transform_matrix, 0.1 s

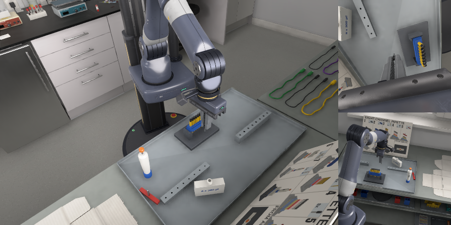R 547 -8 129, 0 0 -100, -97 -26 0, 6. Base. Camera 990 -292 669, -69 25 -68, 41 91 -8
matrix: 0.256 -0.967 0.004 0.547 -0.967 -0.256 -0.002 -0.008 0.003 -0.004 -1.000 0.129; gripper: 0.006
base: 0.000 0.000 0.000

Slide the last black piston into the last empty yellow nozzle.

matrix: 0.257 -0.966 -0.002 0.505 -0.966 -0.257 0.001 0.016 -0.001 0.002 -1.000 0.142; gripper: 0.000
